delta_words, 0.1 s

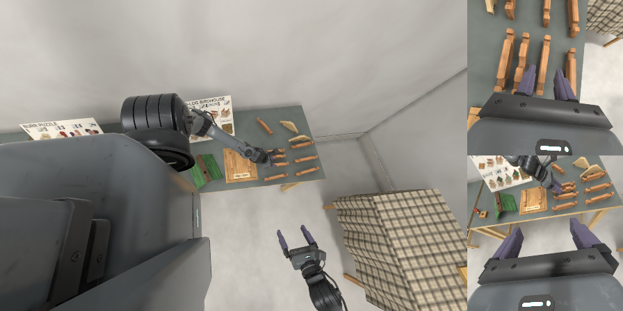R 237 709 -58, -17 58 80, 98 5 17, 94. L 253 950 326, 64 77 7, 11 0 -99, 38. Base. Camera 1044, 0 93 37, 100 0 0

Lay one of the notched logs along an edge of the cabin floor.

R right 0 L right 5 down 6 away 1
